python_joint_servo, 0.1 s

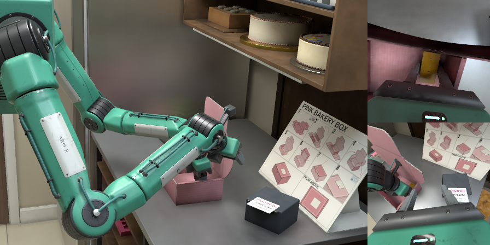R joints 21 30 -25 108 50 -62 -16, 628 -144 201, 53 56 -64, 74 -67 2, 66. L joints 30 4 -46 79 14 -90 51, 601 14 24, 21 3 -98, 12 -99 0, 48. Torso joints 836. Base. Camera 175 -1440 794, 22 91 -34, 97 -22 5
right.servo_j([0.371, 0.516, -0.444, 1.877, 0.873, -1.090, -0.280])
right.gripper.move(0.066)
left.servo_j([0.526, 0.062, -0.799, 1.377, 0.242, -1.573, 0.882])
left.gripper.move(0.048)
torso.move(0.836)
base.move(0.000, 0.000, 0.000)

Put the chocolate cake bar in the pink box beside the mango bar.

left.servo_j([0.531, 0.063, -0.795, 1.399, 0.245, -1.599, 0.882])
